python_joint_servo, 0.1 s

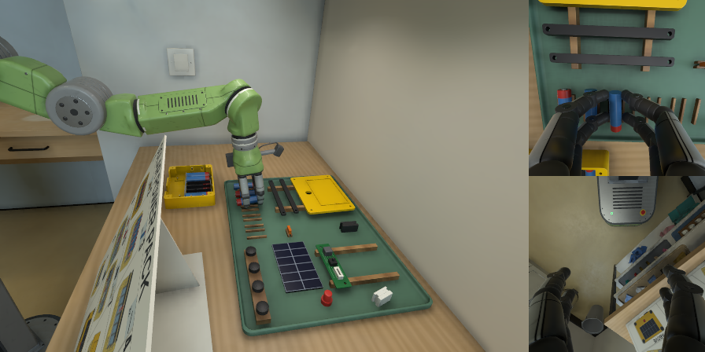R joints -20 -46 93 71 106 164 36, 377 -91 962, 0 0 -100, 0 100 0, 126, tips 18 -74 147, 18 74 147, -18 74 147, -18 -74 147. L joints 43 14 38 46 144 110 -125, 474 564 826, 9 9 -99, 69 -72 0, 15, tips 19 12 148, 18 -19 148, -18 -18 147, -18 16 147. Torso joints 722. Base. Camera 815 51 1237, -45 75 -49, 84 54 5
right.servo_j([-0.343, -0.795, 1.619, 1.236, 1.849, 2.858, 0.621])
right.gripper.move(0.126)
right.move_thumb(0.018, -0.074, 0.147)
right.move_index(0.018, 0.074, 0.147)
right.move_middle(-0.018, 0.074, 0.147)
right.move_ring(-0.018, -0.074, 0.147)
left.servo_j([0.748, 0.251, 0.658, 0.798, 2.521, 1.913, -2.174])
left.gripper.move(0.015)
left.move_thumb(0.019, 0.012, 0.148)
left.move_index(0.018, -0.019, 0.148)
left.move_middle(-0.018, -0.018, 0.147)
left.move_ring(-0.018, 0.016, 0.147)
torso.move(0.722)
base.move(0.000, 0.000, 0.000)

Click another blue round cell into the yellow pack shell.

right.servo_j([-0.344, -0.790, 1.616, 1.233, 1.849, 2.857, 0.623])
left.servo_j([0.749, 0.252, 0.655, 0.799, 2.527, 1.907, -2.169])
left.gripper.move(0.000)
left.move_thumb(0.019, 0.009, 0.147)
left.move_index(0.018, -0.015, 0.147)
left.move_ring(-0.018, 0.011, 0.147)
